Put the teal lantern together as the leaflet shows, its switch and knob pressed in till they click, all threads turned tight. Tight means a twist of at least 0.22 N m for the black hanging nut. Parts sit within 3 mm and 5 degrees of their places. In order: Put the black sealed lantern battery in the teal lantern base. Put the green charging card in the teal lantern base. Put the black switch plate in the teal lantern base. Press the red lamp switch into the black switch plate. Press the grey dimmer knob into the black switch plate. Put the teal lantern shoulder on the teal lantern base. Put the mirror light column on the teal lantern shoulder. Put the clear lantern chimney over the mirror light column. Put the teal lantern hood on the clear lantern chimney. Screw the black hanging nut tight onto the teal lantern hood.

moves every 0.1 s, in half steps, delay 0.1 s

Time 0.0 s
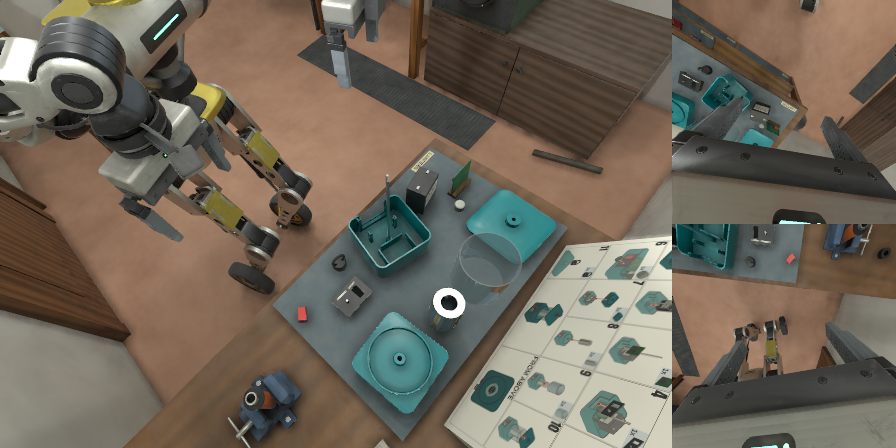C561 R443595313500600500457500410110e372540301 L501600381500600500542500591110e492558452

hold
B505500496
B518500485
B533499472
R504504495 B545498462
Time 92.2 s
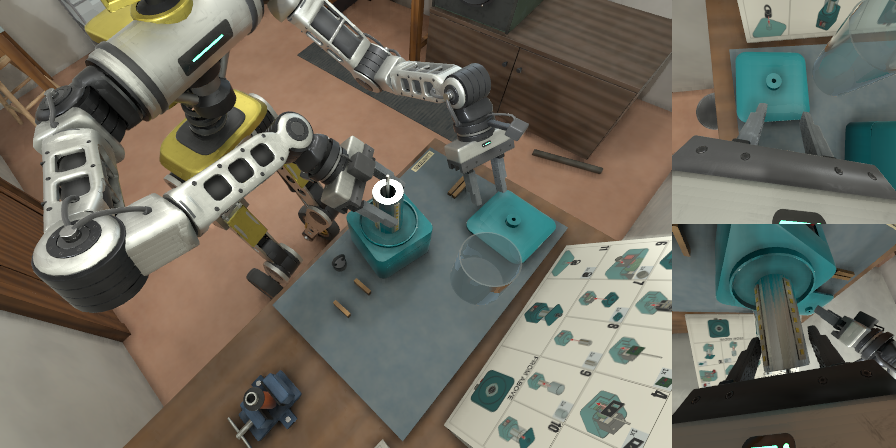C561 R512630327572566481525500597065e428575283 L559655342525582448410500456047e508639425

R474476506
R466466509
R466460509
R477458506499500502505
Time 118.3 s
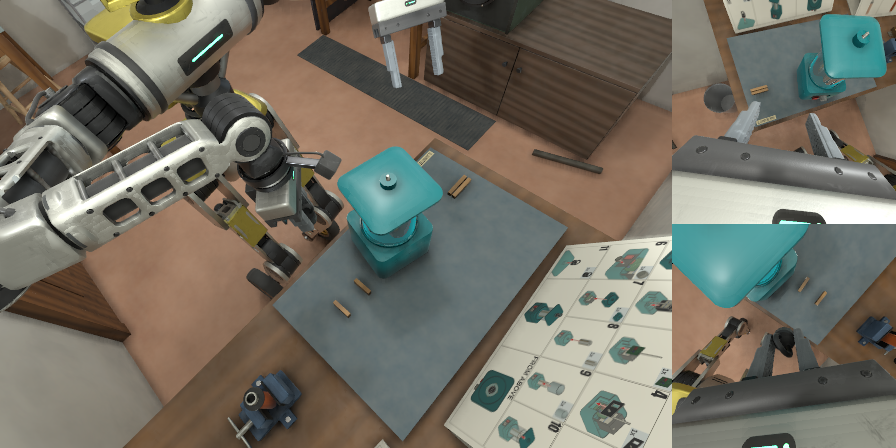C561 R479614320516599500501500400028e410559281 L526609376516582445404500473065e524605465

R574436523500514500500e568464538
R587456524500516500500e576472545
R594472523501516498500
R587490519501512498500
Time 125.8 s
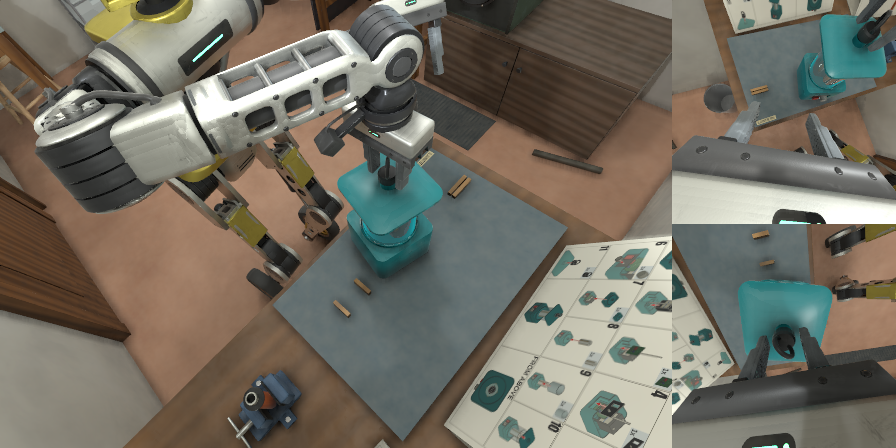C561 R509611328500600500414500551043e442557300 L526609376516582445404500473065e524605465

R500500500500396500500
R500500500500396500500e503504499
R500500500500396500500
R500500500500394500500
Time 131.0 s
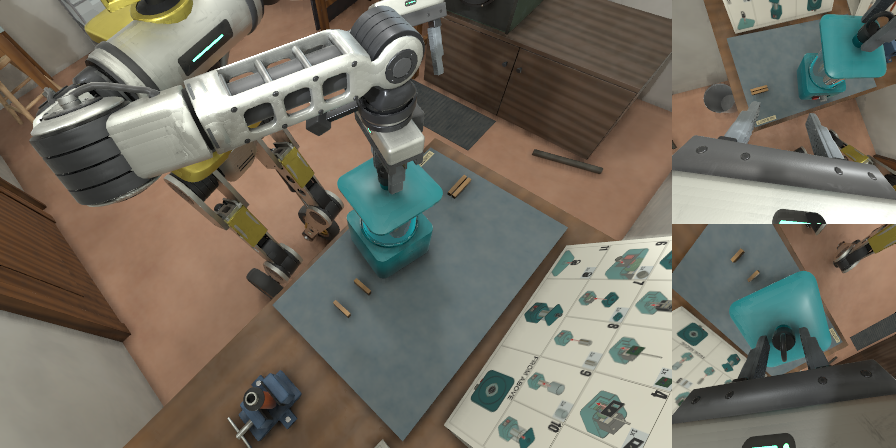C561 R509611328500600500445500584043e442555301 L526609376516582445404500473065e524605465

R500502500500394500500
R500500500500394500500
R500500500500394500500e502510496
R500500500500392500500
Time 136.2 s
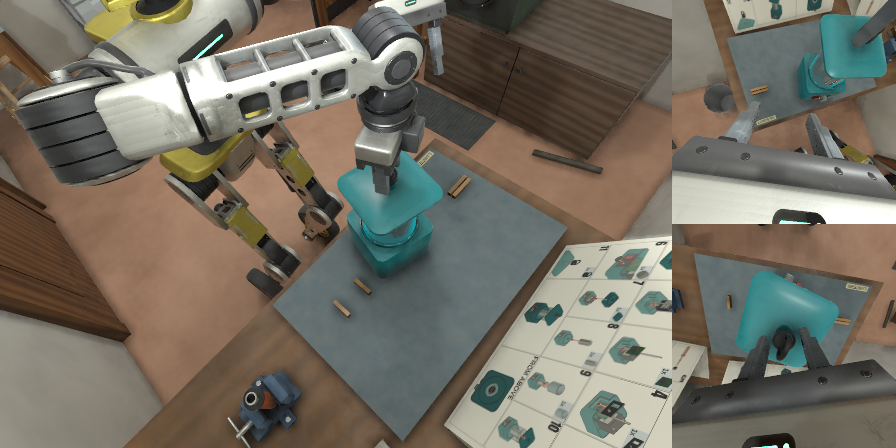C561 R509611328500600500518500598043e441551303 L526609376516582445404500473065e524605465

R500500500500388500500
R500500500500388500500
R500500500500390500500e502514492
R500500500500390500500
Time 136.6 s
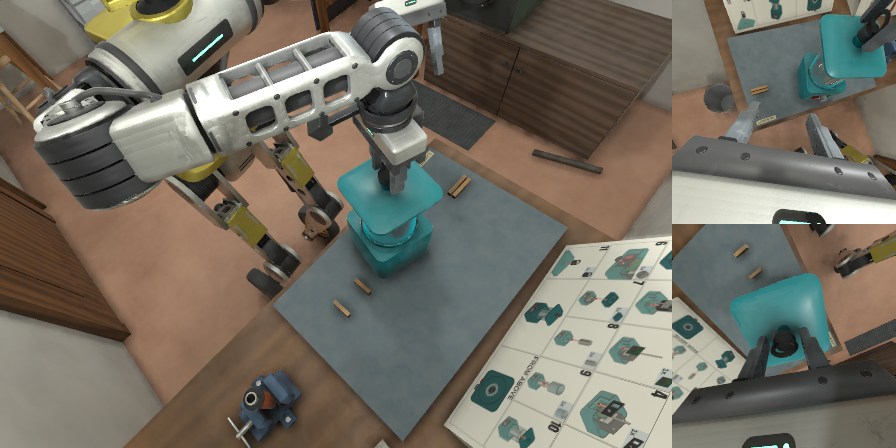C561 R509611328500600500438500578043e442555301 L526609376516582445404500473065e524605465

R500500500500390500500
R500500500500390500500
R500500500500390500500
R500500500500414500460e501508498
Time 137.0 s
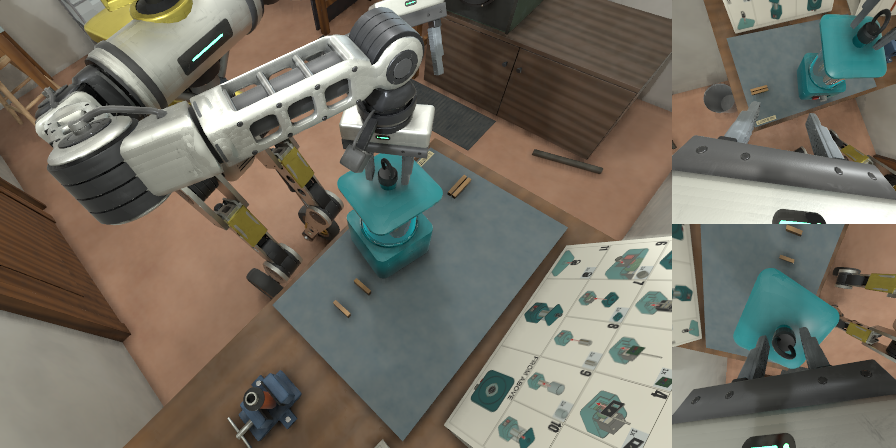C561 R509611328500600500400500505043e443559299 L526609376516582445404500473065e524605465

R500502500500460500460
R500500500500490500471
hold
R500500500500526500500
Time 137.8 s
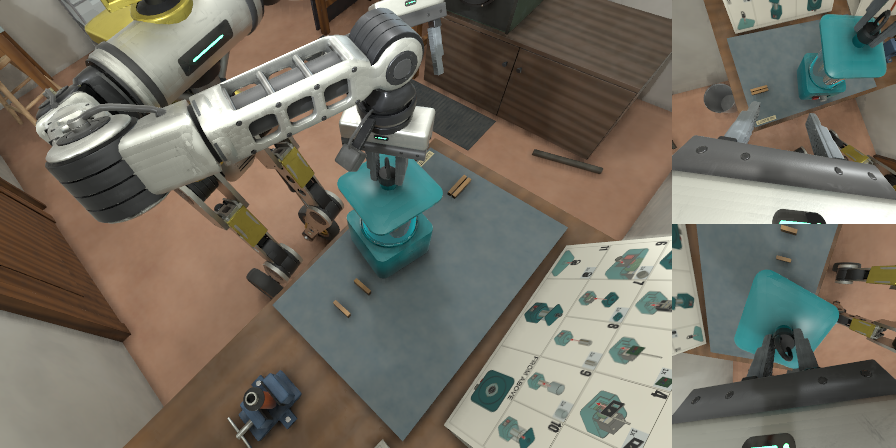C561 R509611328500600500414500552028e442557300 L526609376516582445404500473065e524605465

R500500500500610500500
R500500500500610500500
R502500501500610500500
R502500501500612500500
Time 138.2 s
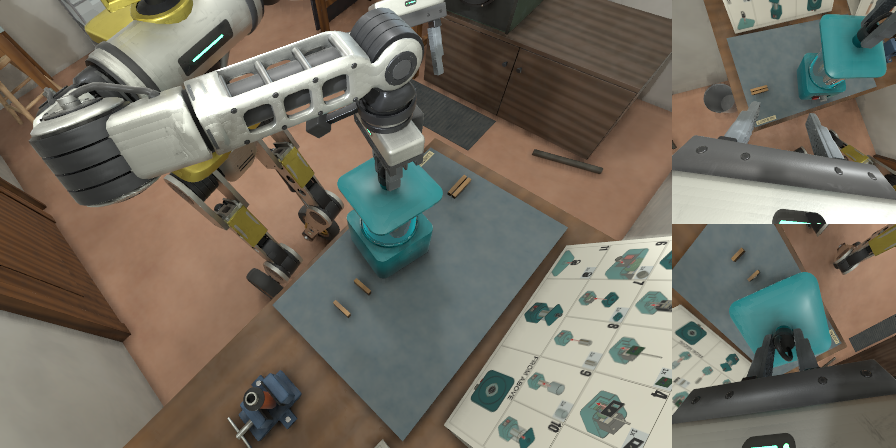C561 R509612328500600500492500600028e442553302 L525609376516582445404500473065e524605465

R500500500500612500500e496478512
R500500500500610500500
R500500500500610500500
R501500498500612500500
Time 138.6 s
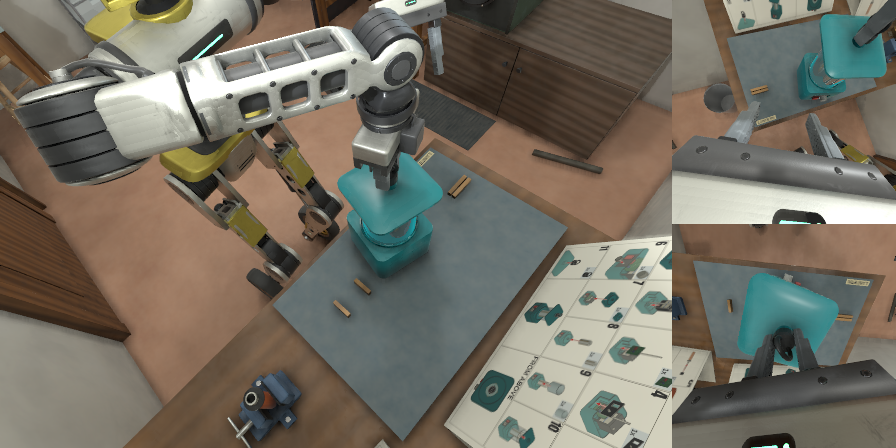C561 R509612328500600500562500578028e441549305 L526609376516582445404500473065e524605465

R501500498500612500500e497476519
R500500500500610500500
R500500500500610500500
R500500500500610500500
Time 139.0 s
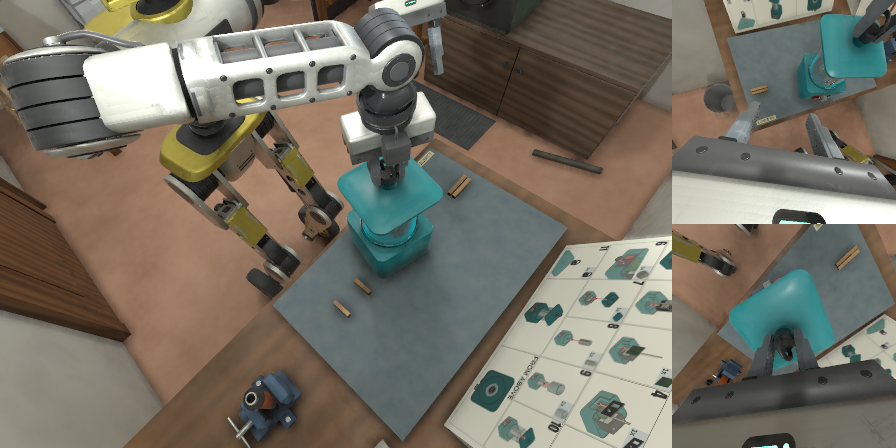C561 R509612328500600500600500505028e440544309 L526609376516582445404500473065e524605465

R501500498500610500500
R501500498500586500500
R500500500500540500500
R500500500500510500500
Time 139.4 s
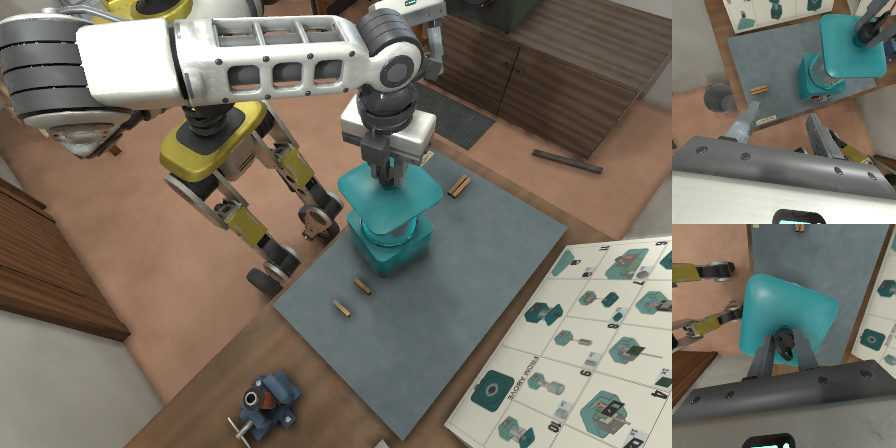C561 R509612328500600500585500448028e440541312 L526609376516582445404500473065e524605465

hold
hold
R500500500500500500516
hold
hold
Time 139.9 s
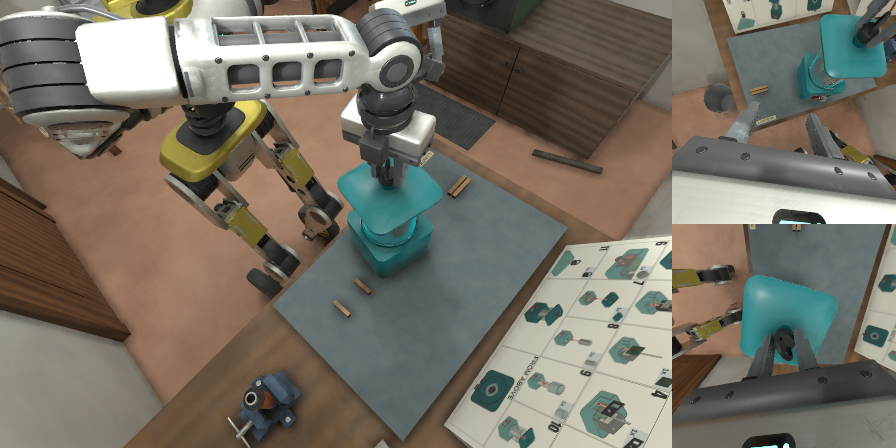C561 R509612328500600500585500447044e440541312 L526609376516582445404500473065e524605465

hold
R500500500500474500500
R500500500500432500500
R499500497500402500500
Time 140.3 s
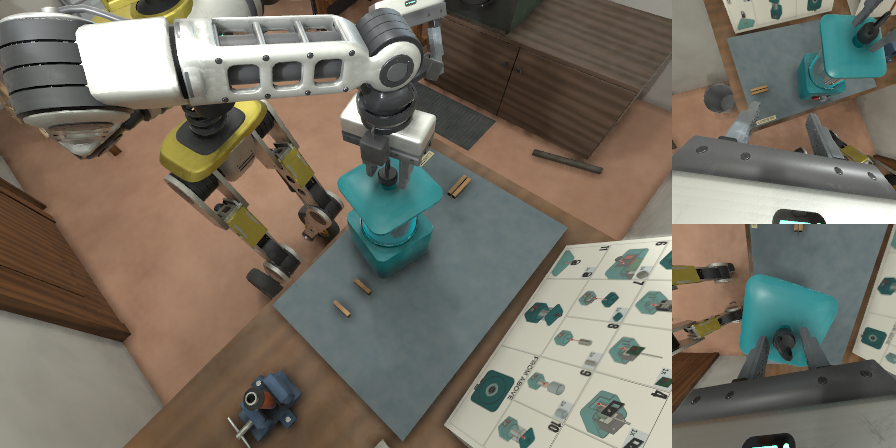C561 R509612328500600500595500469044e440542310 L526609376516582445404500473065e524605465

R498502499500394500500e502516483
R500500500500394500500
R502500501498392499500
R500500500500392500500
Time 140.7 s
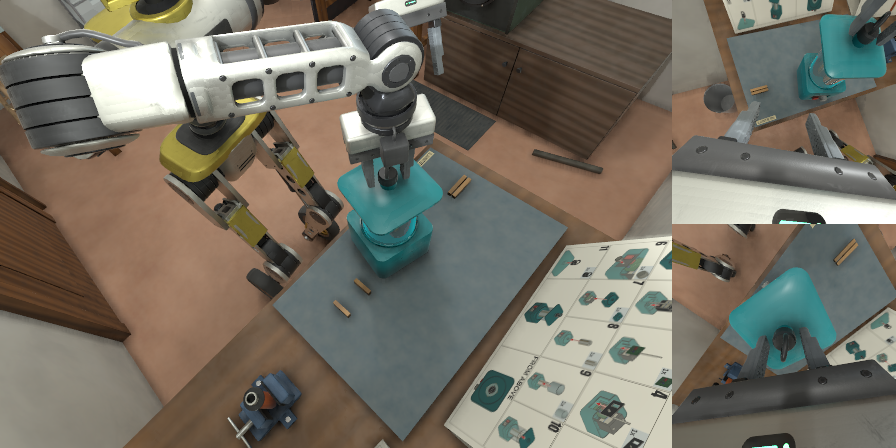C561 R509611328500600500592500539044e441546306 L526609376516582445404500473065e524605465

R500500500500394500500
R500500500500394500500
R500500500500392500500
R500500500500394500500e500516491
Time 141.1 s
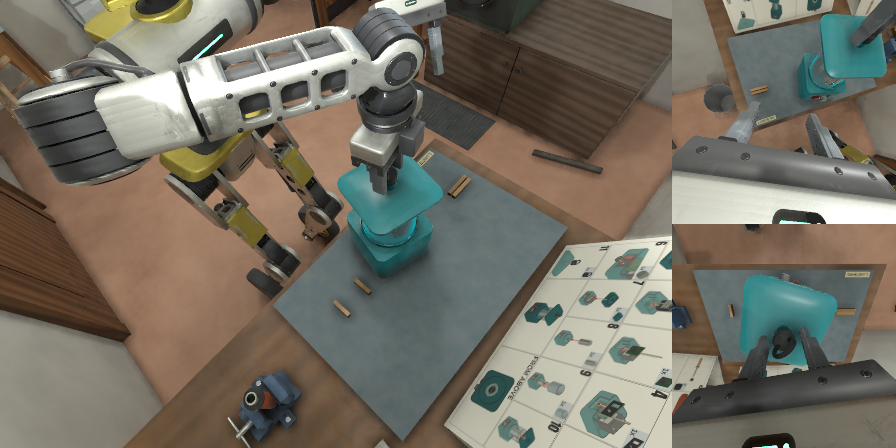C561 R509612328500600500533500594044e441551303 L526609376516582445404500473065e524605465

R500502500500394500500
R500500500500392500500
R500500500500392500500
R500500500500394500500
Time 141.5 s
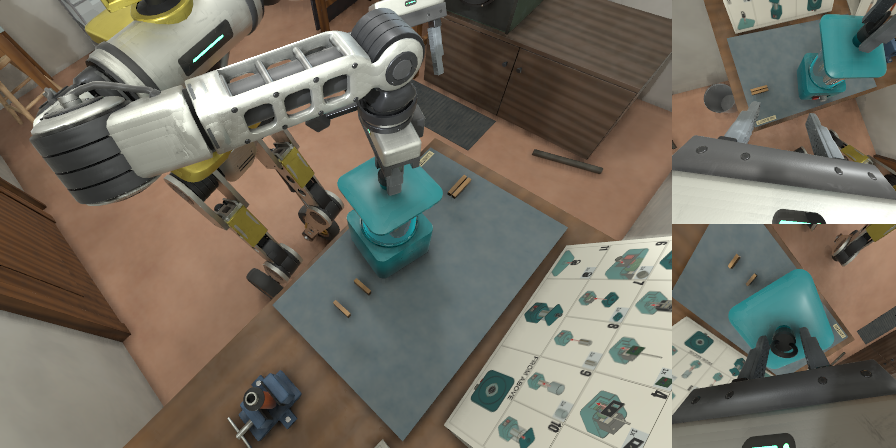C561 R509612328500600500445500583044e442556301 L526609376516582445404500473065e524605465

R500500500500394500500e501512494
R500500500500394500500
R500500500500392500500
R500500500502392501500
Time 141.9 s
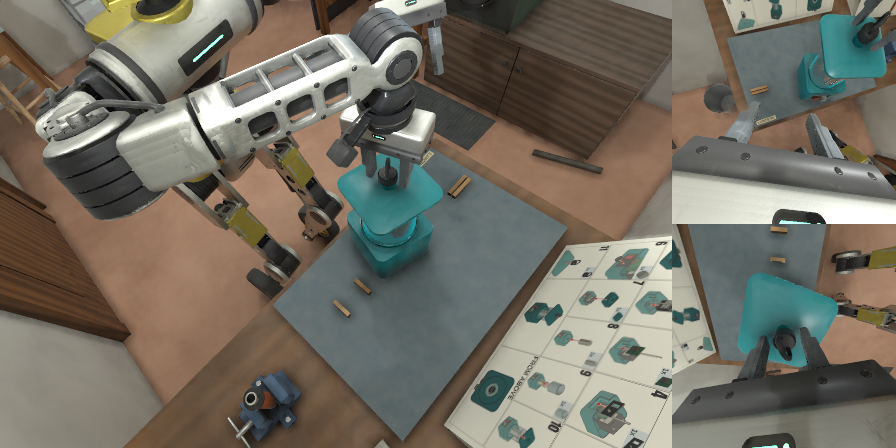C561 R509612328500600500401500516044e442559299 L526609376516582445404500473065e524605465

R500500500500394500500
R500502500500394500500e504508497
R500502500500392500500
R500500500500416500460
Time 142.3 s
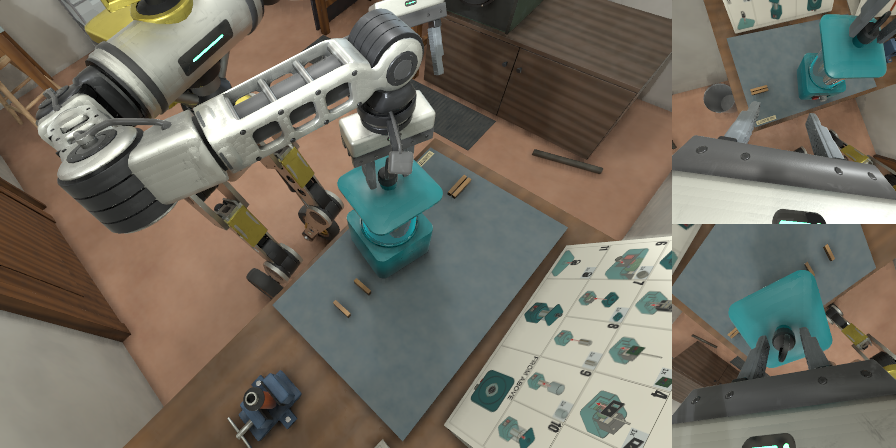C561 R509612328500600500415500448044e443562298 L526609376516582445404500473065e524605465

R500500500500462500460
R500500500500492500471
hold
R500500500500524500500
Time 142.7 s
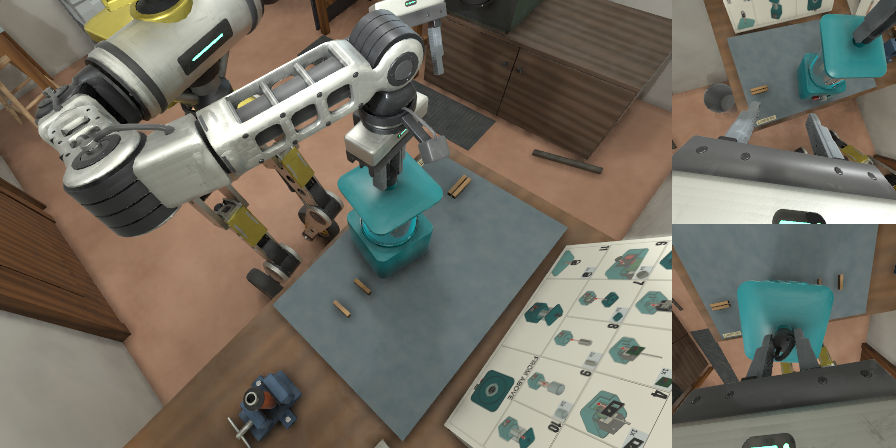C561 R509612328500600500432500426029e443562298 L526609376516582445404500473065e524605465

R500500500500568500500
R500500500500598500500
R500500500500606500500
R500500500500608500500e496482507
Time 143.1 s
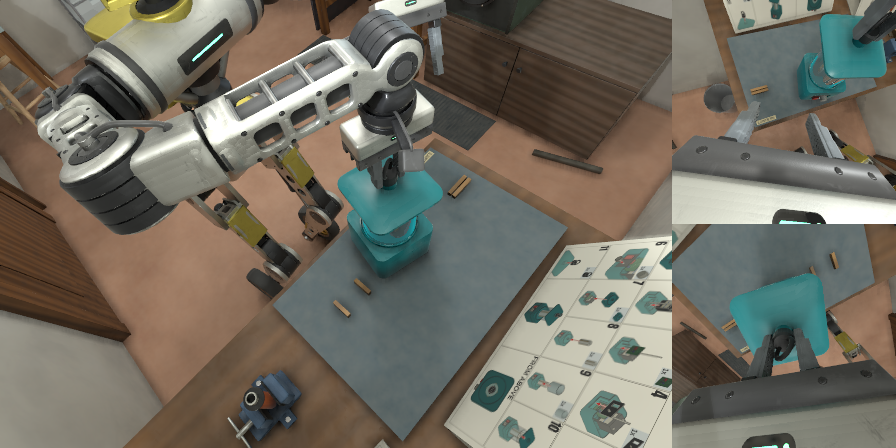C561 R509612328500600500402500482029e443561299 L526609376516582445404500473065e524605465

R500500500500608500500
R500500500500606500500
R500500500500606500500
R500500500500608500500
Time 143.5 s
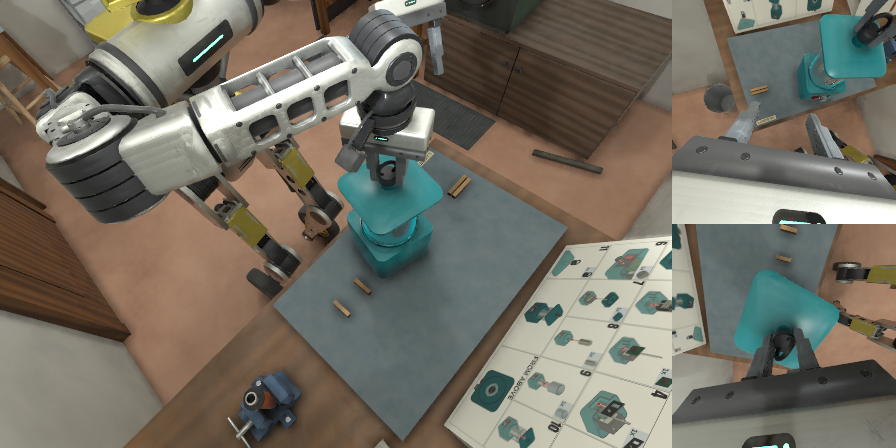C561 R509612328500600500414500551029e442557300 L526609376516582445404500473065e524605465

R500500500500608500500e497478510
R500500500500608500500
R500500500500608500500
R500500500500606500500
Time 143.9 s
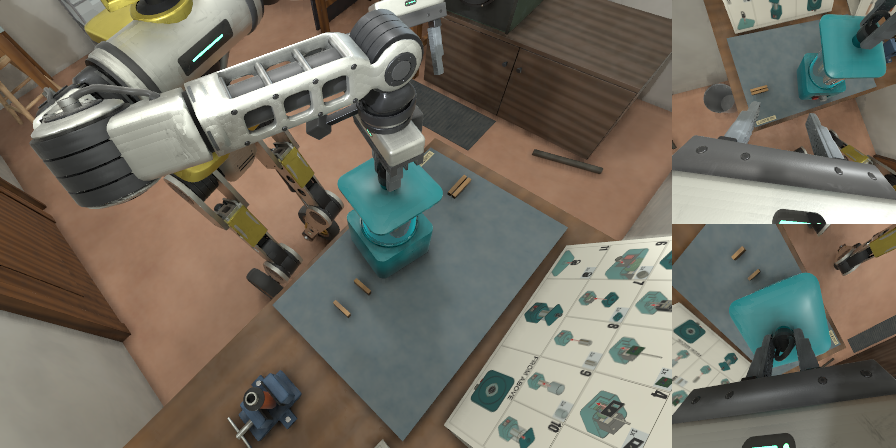C561 R509612328500600500490500599029e441553302 L526609376516582445404500473065e524605465

R502500501500606500500
R500500500500608500500e497478514
R500500500500608500500
R501500498500608500500
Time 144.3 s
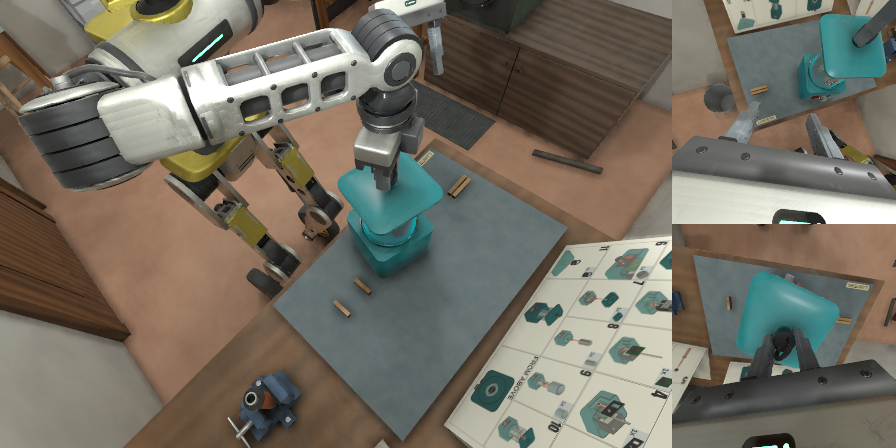C561 R509612328500600500558500582029e441549305 L526609376516582445404500473065e524605465

R501500498500606500500
R501500498500606500500
R500500500500608500500e498474521
R500500500500608500500
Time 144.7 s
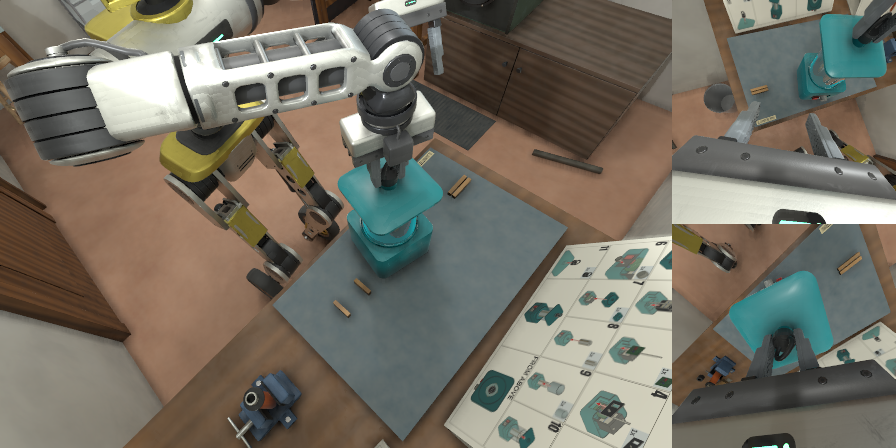C561 R509612328500600500599500514029e441544308 L526609376516582445404500473065e524605465

R500500500500606500500
R501500498500582500500
R500500500500540500500
hold
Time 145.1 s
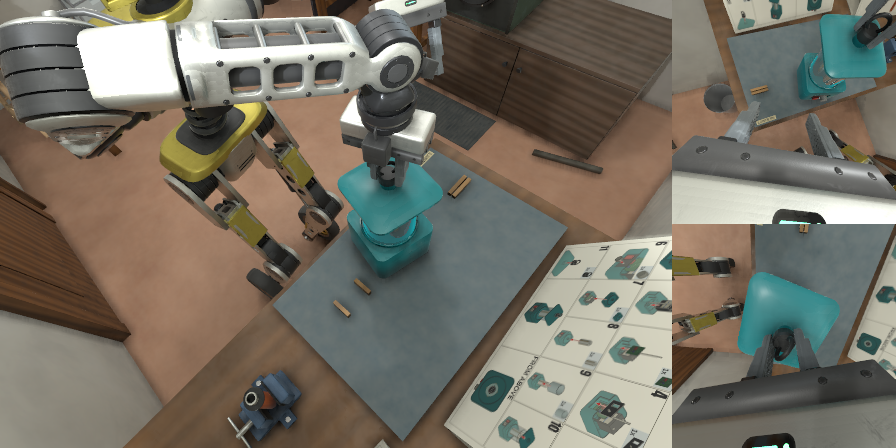C561 R509612328500600500585500448029e440541312 L526609376516582445404500473065e524605465

hold
R500500500500500500514
hold
hold
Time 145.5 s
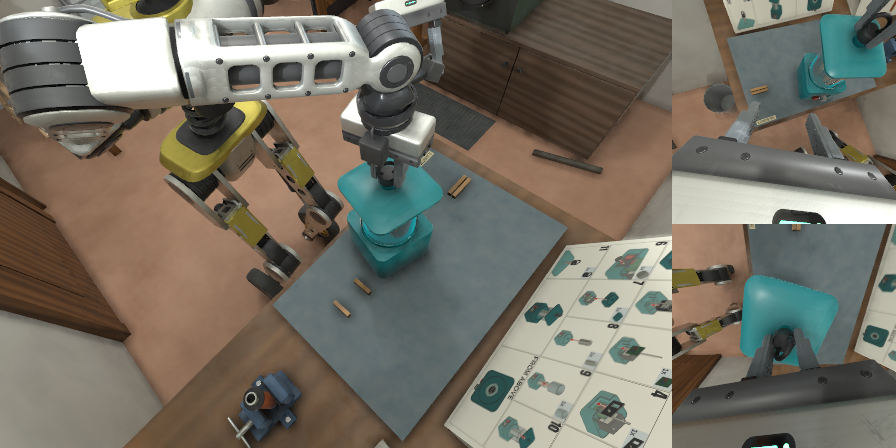C561 R509612328500600500585500447043e440541312 L526609376516582445404500473065e524605465

hold
R500500500500492500500
R500500500500454500500
R500500500500412500500
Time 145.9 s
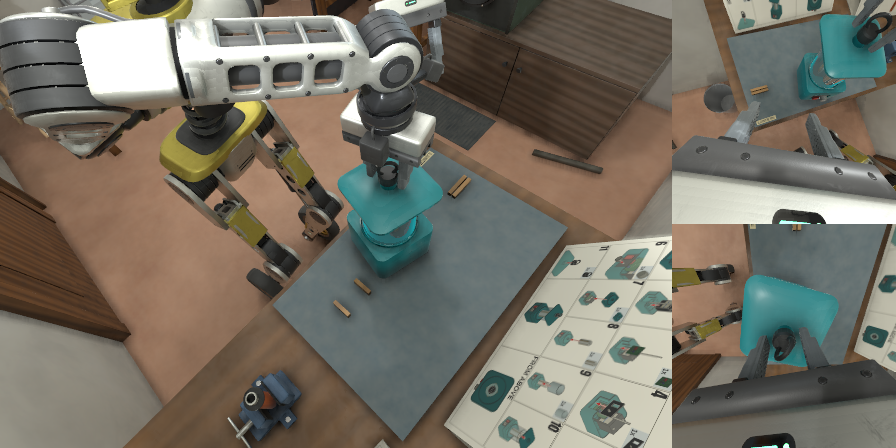C561 R509612328500600500589500453043e440542311 L526609376516582445404500473065e524605465

R499502497500396500500
R501500498500394500500
R500500500500394500500
R499500502500392500500
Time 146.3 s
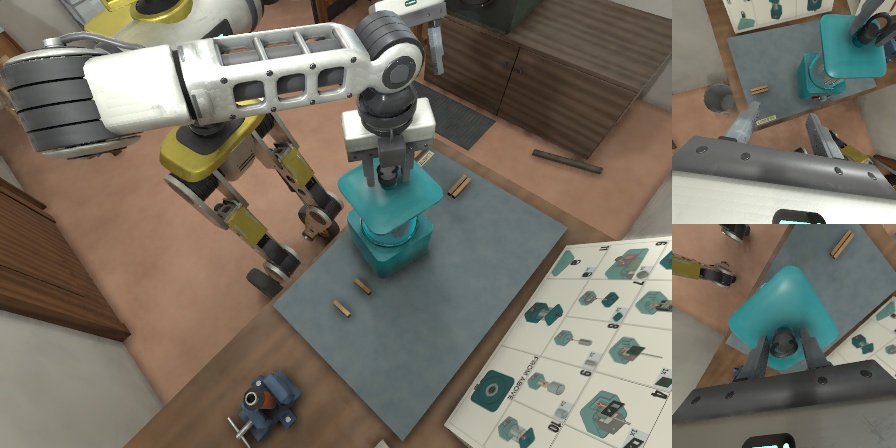C561 R509612328500600500592500539043e441547306 L526609376516582445404500473065e524605465

R500500500500392500500e501514489
R500500500500394500500
R500500500501394498500
R500502500500392500500
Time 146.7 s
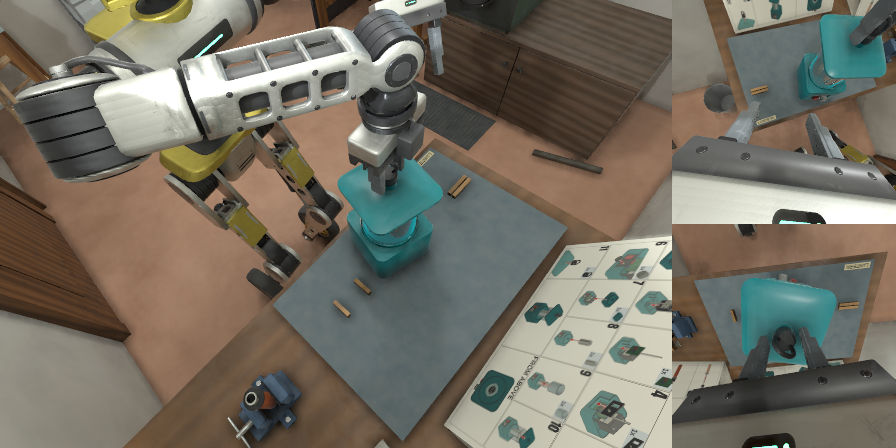C561 R509612328500600500534500594043e441551303 L526609376516582445404500473065e524605465

R500500500500392500500
R500500500500394500500
R500502500500394500500
R500500500500394500500e501512494
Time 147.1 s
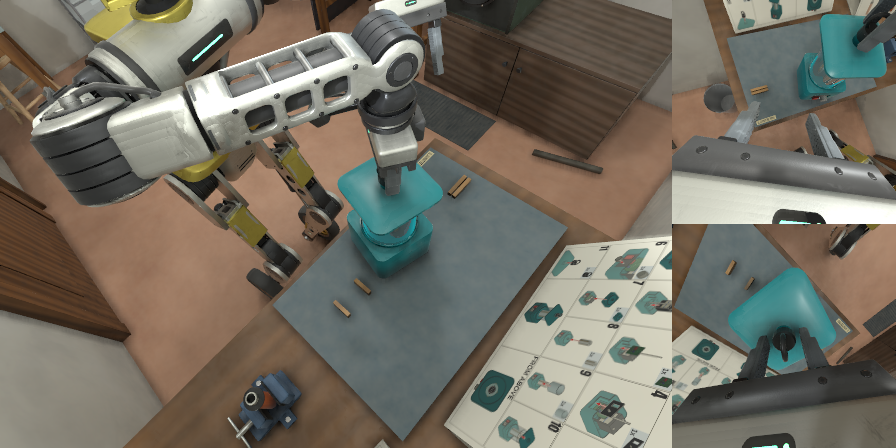C561 R509612328500600500463500593043e442556301 L526609376516582445404500473065e524605465

R500500500500392500500
R499500502500392500500
R500500500500394500500
R500500500500394500500
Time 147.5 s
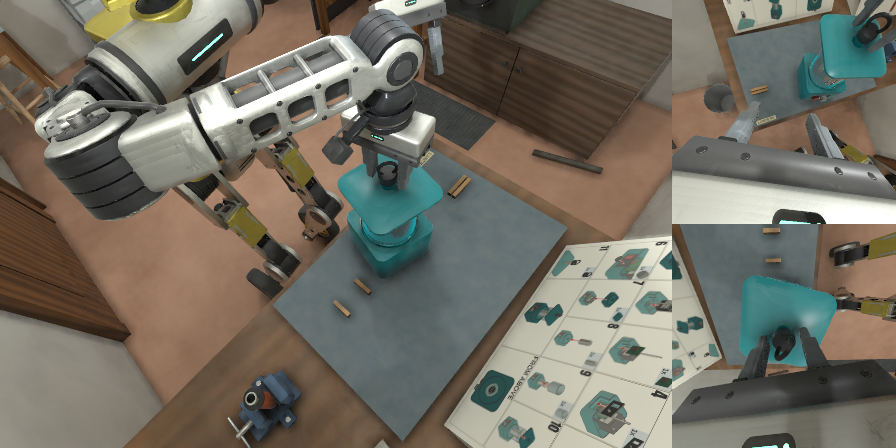C561 R509612328500600500407500536043e443559299 L526609376516582445404500473065e524605465

R500500500500392500500
R500500500500392500500e501508498
R500500500500394500500
R500500500500402500460
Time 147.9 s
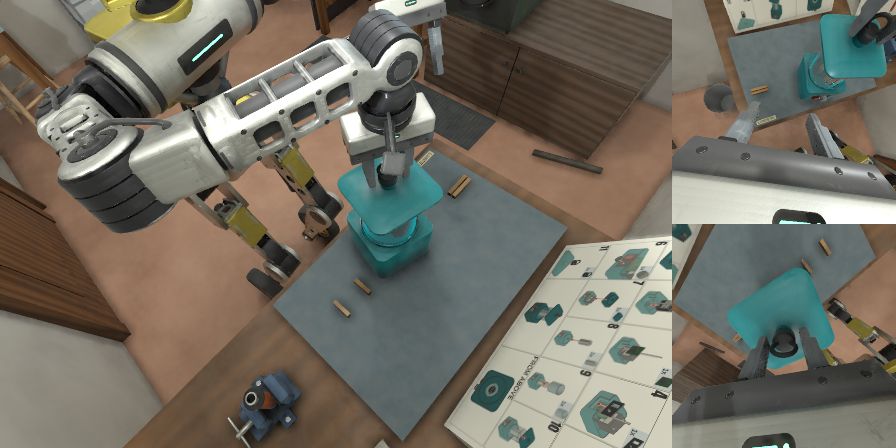C561 R509612328500600500410500456043e443562298 L526609376516582445404500473065e524605465

R500500500500438500460
R500500500500478500466
hold
R500500500500508500500
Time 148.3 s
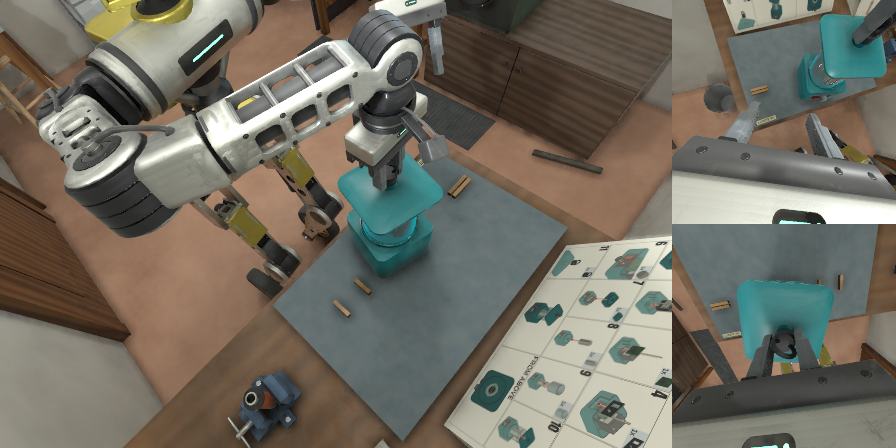C561 R509612328500600500433500426029e443563298 L526609376516582445404500473065e524605465

R500500500500548500500
R500500500500588500500
R500500500500606500500
R500500500500608500500e497482505
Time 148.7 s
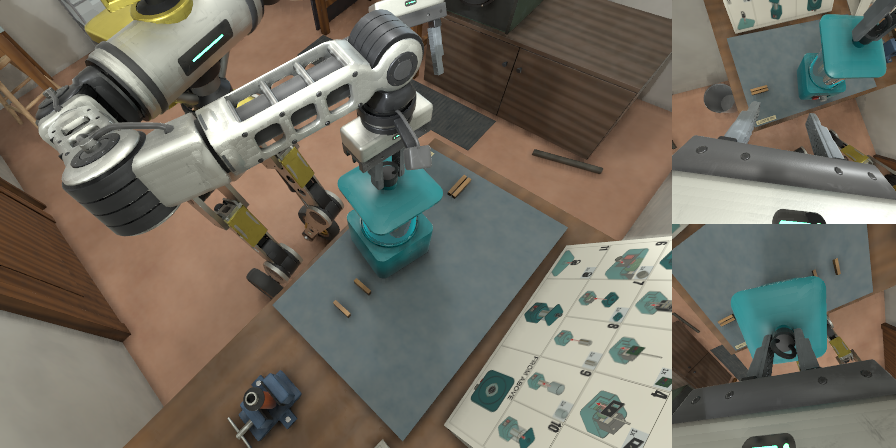C561 R509612328500600500407500463029e443561299 L526609376516582445404500473065e524605465

R500500500500608500500
R500500500500608500500
R500500500500610500500
R500500500500610500500e496482507
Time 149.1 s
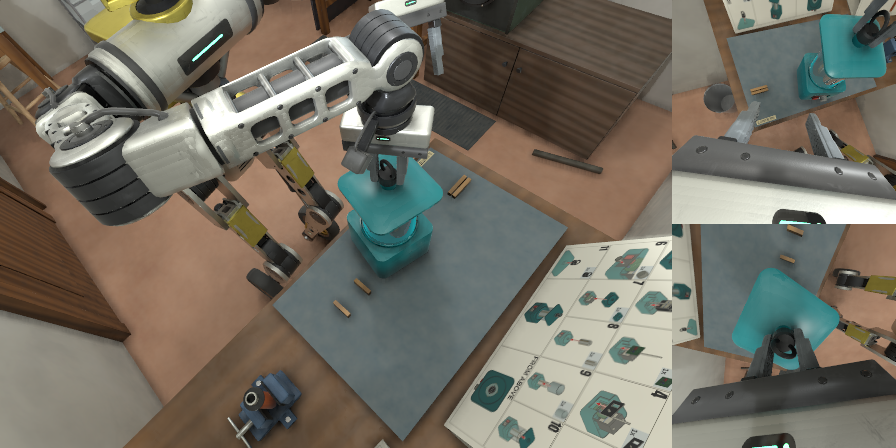C561 R509612328500600500410500544029e442558300 L526609376516582445404500473065e524605465

R500500500500608500500
R500500500500608500500
R500502500500610500500e497480510
R500502500500610500500
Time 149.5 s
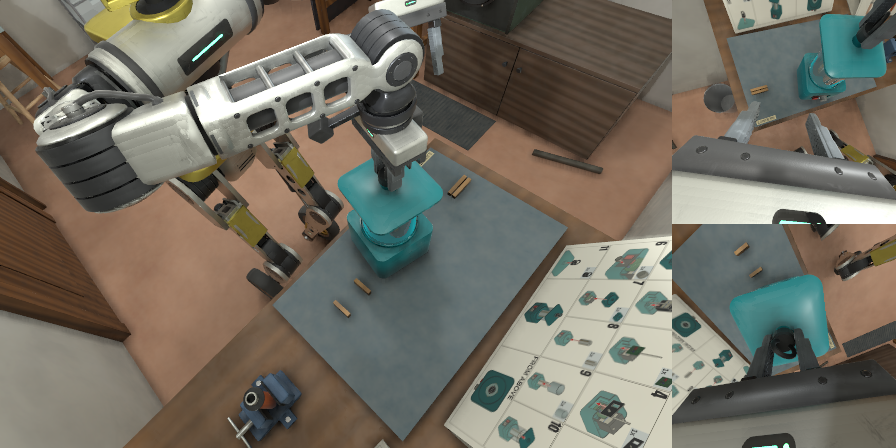C561 R509612328500600500483500598029e442554302 L526609376516582445404500473065e524605465

R500504500500608500500
R500508500500608500500
R500512500500602500500
R500514500500594500500e498484512
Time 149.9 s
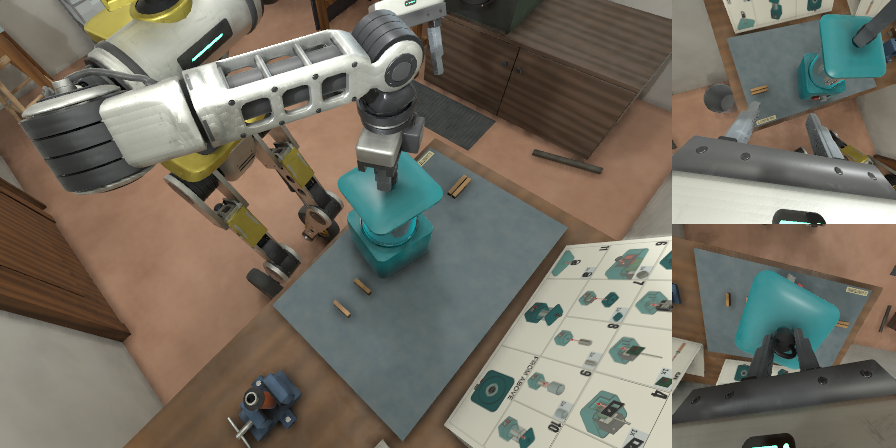C561 R509612328500600500552500585029e441550304 L525609376516582445404500473065e524605465

R500516500500584500500
R500516500499576502500
R500516500501566503500
R500516500502558501500
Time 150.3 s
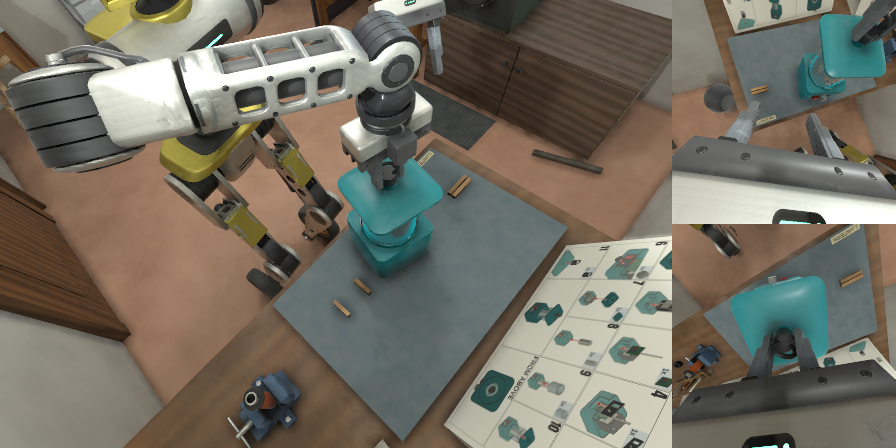C561 R509612328501600500593500535029e441547306 L525609376516582445404500473065e524605465

R500516500500550500500
R500516500500540500500
R500516500501524503500
hold
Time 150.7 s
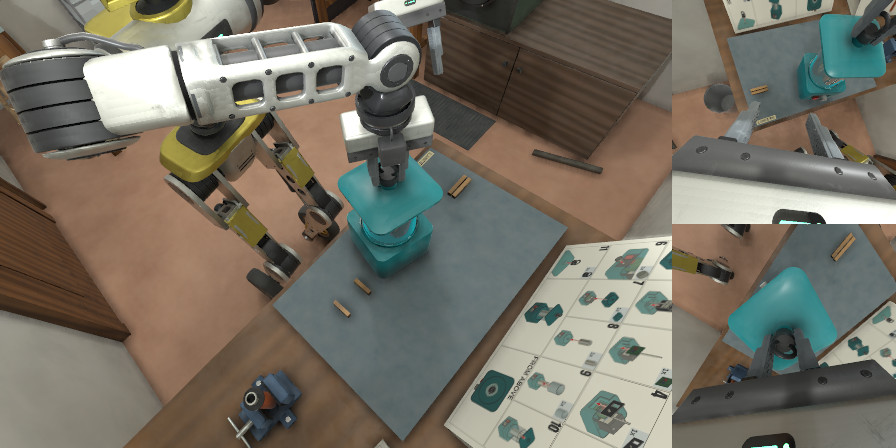C561 R509612328501600499600499510029e441545308 L525609376516582445404500473065e524605465

R500516500502504501500
hold
hold
R500510500500500500516
R500506500
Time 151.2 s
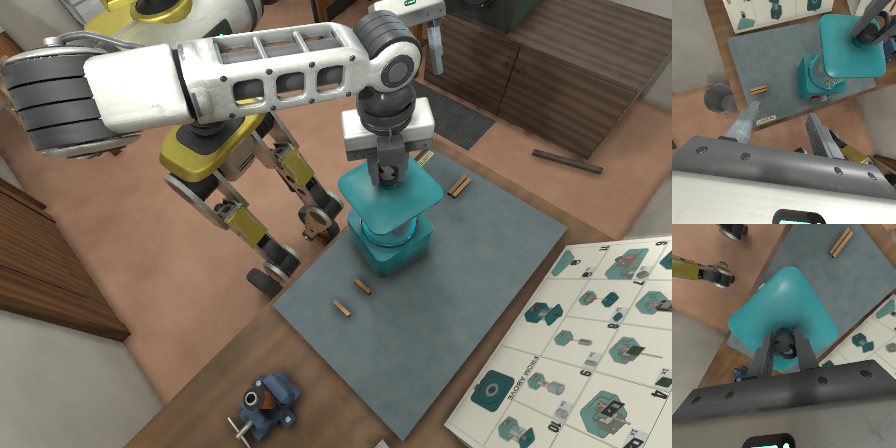C561 R509612328500600499600500508034e441545308 L525609376516582445404500473065e524605465

R500498500
hold
hold
hold
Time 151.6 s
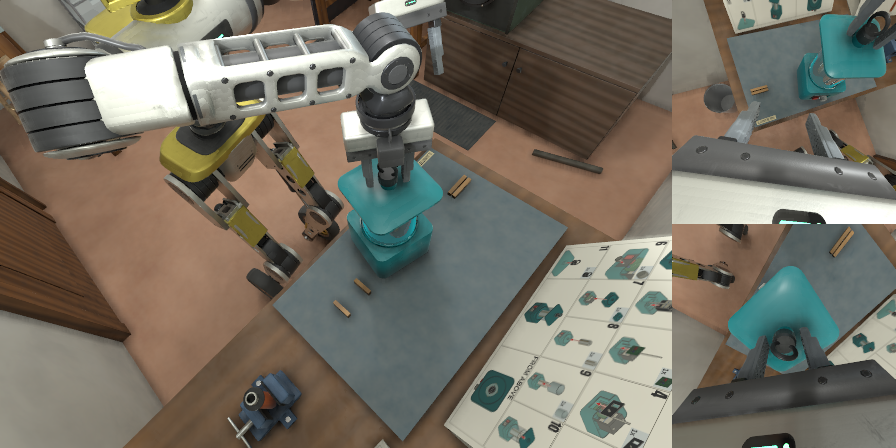C561 R509613328500600499600500508045e440545307 L526609376516582445404500473065e524605465

R500492500
R500484500
R500472500
R500460500500498500503
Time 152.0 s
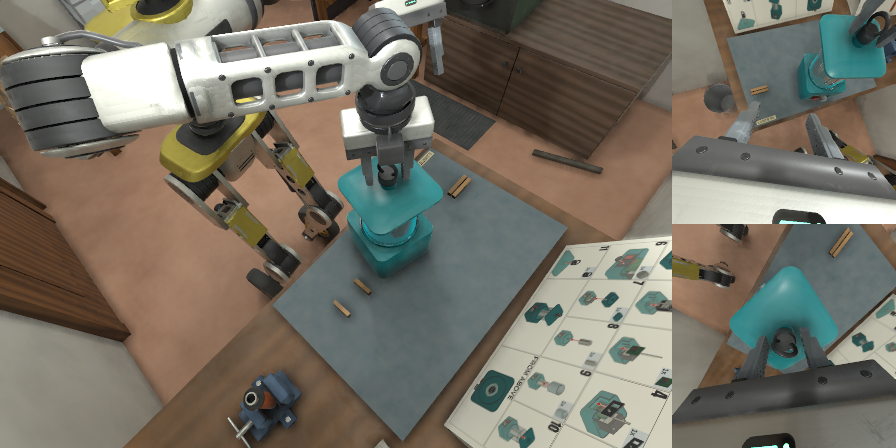C561 R509610328500600500600500508045e440544308 L526609376516582445404500473065e524605465

R495454497
R488456493500500500510
R470462484
R451470472500500500509
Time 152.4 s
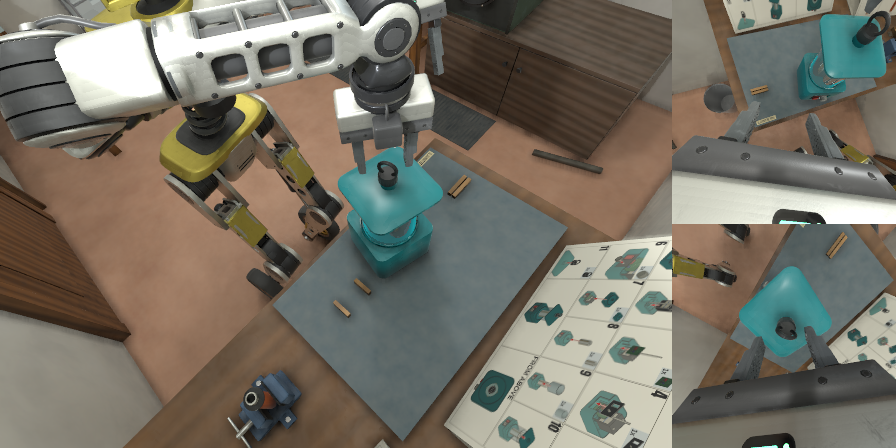C561 R507601327501600499600499509056e435540307 L526609376516582445404500473065e524605465

R435476461e435476468
R426482456500500500505
R427486459
R434488463
